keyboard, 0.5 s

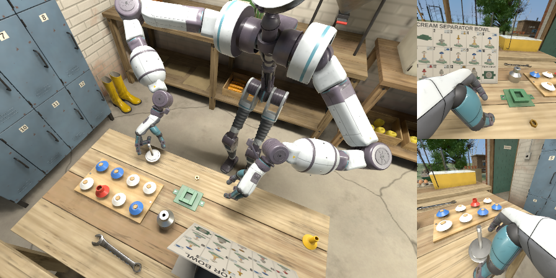R -270 846 583, 17 85 -50, -94 -1 -34, 68, tips 21 -3 153, 21 118 155, 9 54 93. L 103 817 361, -56 82 13, 23 0 97, 23, tips 21 -28 153, 22 -88 155, 9 -55 93. Base. Camera 899, 2 79 61, 100 -2 0

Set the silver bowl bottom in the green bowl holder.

R> d6 f24 s14 x1
